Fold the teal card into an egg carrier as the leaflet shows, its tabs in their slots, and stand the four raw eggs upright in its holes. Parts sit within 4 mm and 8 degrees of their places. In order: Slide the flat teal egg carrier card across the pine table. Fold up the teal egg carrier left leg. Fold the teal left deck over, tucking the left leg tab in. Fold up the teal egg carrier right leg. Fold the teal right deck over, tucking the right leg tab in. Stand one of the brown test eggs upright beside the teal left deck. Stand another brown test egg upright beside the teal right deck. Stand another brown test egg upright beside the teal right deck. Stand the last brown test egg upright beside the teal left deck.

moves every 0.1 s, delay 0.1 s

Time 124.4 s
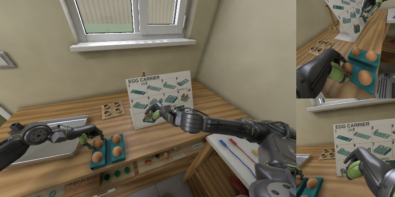C537 R496594336429569512498481598010t515529624i515564625m506543574r490541566l479539560e607579298 L438618315538591485457503410024t515481625i515429626m507455562r490458556l478458551e370579235

L500499499
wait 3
Lt501491498i501509498
Lt500497500i500503500
Lt500501500i500499500
Lt500503500i500497500
Lt500505500i500494500m500500501
Lt500506500i501493500m500501505r500502503l500501501
Lt500502500i501496500m500501506r500502506l501502505
Lm500500506r500501505l500501504
L501496499t500502500i500497500m500500506r500500503l501501506
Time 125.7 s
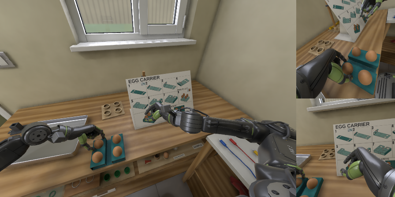C537 R496594336429569512498481598010t515529624i515564625m506543574r490541566l479539560e607579298 L438618315538591485457503410033t515486625i515421626m507456568r490460560l478460554e370579235

L501486499m500501505r500500502
L500476499m500501504r500500502l501501504
L500471498r500500502l500500502
L500469495r500500502
L498467485r500500502
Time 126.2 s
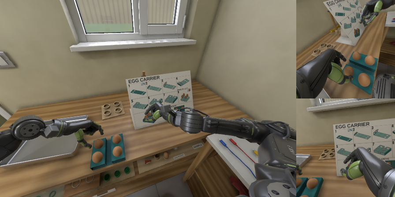C537 R496594336429569512498481598010t515529624i515564625m506543574r490541566l479539560e607579298 L438608314538591485457503410036t515488625i515418626m507457574r490459564l479461559e370577236

L496467476
L496469471r500500501
L495473470
L496478476
L498484483
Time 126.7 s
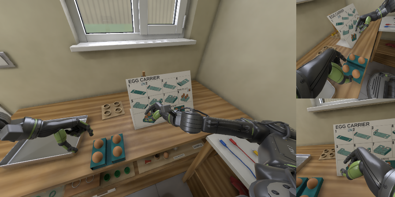C537 R496594336429569512498481598010t515529624i515564625m506543574r490541566l479539560e607579299 L435592302538592486457503410036t515489625i515418626m507457574r490459565l479461559e366568227

L499492491
L500497497
hold
hold
L500499500500500501500
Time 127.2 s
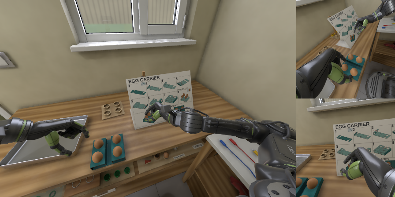C537 R496594336429569512498481598010t515529624i515564625m506543574r490541566l479539560e607579299 L435589298538591485457503410036t515489625i515418626m507457574r490459565l479461559e366566223

hold
hold
hold
hold
hold
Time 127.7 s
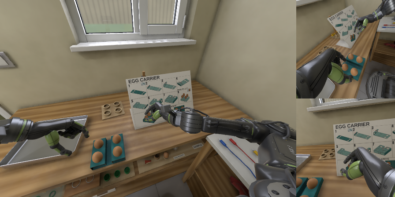C537 R496594336429569512498481598010t515529624i515564625m506543574r490541566l479539560e607579299 L435589298537592485457503410036t515489625i515418626m507457574r490459565l479461559e366566223

hold
hold
hold
hold
hold
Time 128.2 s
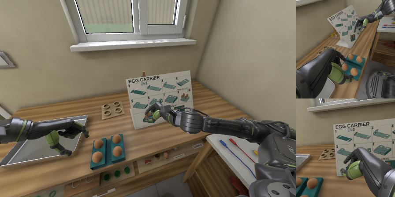C537 R496594336429569512498481598010t515529624i515564625m506543574r490541566l479539560e607579299 L435589298537592485457503410036t515489625i515418626m507457574r490459565l479461559e366566223

done
